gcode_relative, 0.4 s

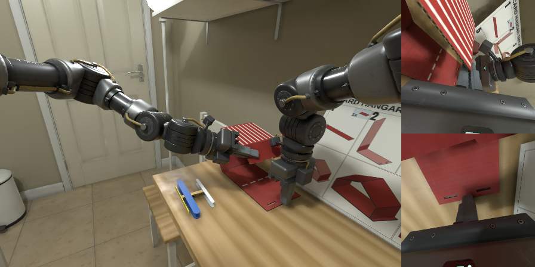R 618 -84 15, 1 1 -100, 91 -41 0, 0. L 618 21 115, 69 -66 -31, -29 -64 71, 2. Camera 139 -163 374, 74 56 -37, 61 -79 1

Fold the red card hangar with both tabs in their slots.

T1 G91 G1 X0.0 Y0.0 Z0.0 A0.0 B0.0 C0.0 S0.1
T2 G91 G1 X-9.5 Y-21.1 Z-28.6 A15.4 B-7.0 C-1.1 S0.0
